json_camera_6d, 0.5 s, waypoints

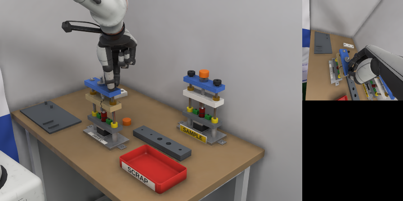R -121 -55 1140, 2 91 42, -1 -42 91, 14, tips 22 50 176, 34 85 177, 8 85 177, -14 61 79, -31 59 72. Base. Camera 651, -1 -91 -42
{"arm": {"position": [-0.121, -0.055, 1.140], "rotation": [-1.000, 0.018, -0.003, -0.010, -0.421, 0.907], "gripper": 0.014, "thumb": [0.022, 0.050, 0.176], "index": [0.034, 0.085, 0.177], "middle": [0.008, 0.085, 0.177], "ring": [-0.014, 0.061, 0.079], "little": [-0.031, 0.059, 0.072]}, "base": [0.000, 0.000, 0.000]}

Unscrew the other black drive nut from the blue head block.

{"arm": {"position": [-0.118, -0.056, 1.142], "rotation": [-0.552, 0.357, -0.754, -0.834, -0.227, 0.503], "gripper": 0.000, "thumb": [0.021, 0.070, 0.169], "index": [0.032, 0.075, 0.174], "middle": [0.008, 0.076, 0.173], "ring": [-0.014, 0.062, 0.079], "little": [-0.030, 0.059, 0.072]}, "base": [0.000, 0.000, 0.000]}
